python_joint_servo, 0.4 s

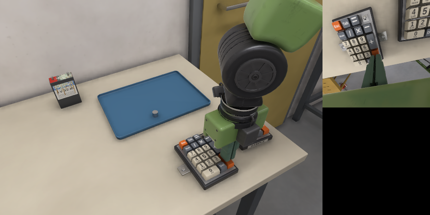R joints -10 26 130 0 23 57, 624 101 34, 0 0 -100, -73 -69 0, 2. Torso joints 551. Base. Camera 655 434 452, 24 -72 -65, -96 -28 -5
arm.servo_j([-0.178, 0.458, 2.274, -0.002, 0.406, 0.993])
arm.gripper.move(0.002)
torso.move(0.551)
base.move(0.000, 0.000, 0.000)

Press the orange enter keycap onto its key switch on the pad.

arm.servo_j([-0.178, 0.464, 2.275, -0.002, 0.400, 0.994])
arm.gripper.move(0.000)
